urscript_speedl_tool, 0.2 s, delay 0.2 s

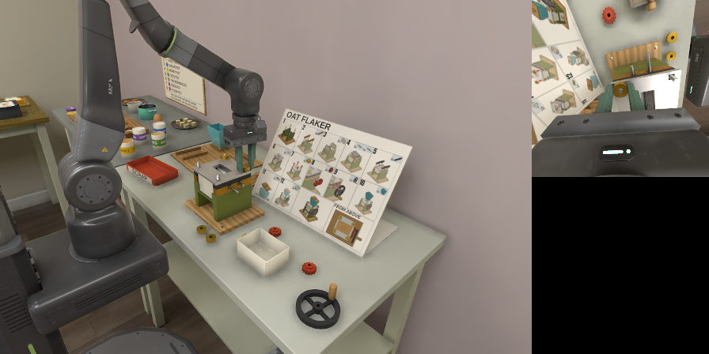R -49 413 847, 0 100 0, -84 0 -55, 26. Base. Camera 1431, 1 47 88, 100 -2 0

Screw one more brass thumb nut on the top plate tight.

speedl(in_tool([0.000, 0.000, 0.000, 0.00, -0.01, 2.24]), a=5)
rq_move(215)
set_base([0.000, 0.000, 0.00])
